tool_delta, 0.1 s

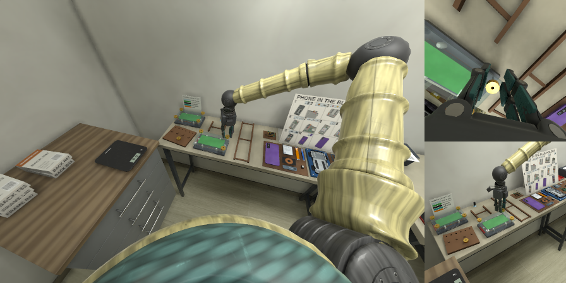R 91 593 642, 1 100 -1, 100 -1 7, 31. Base. Head -19 46. Camera 664, 0 72 69, 100 0 0

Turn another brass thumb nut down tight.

R474496499500501500500 B500500499 E501500
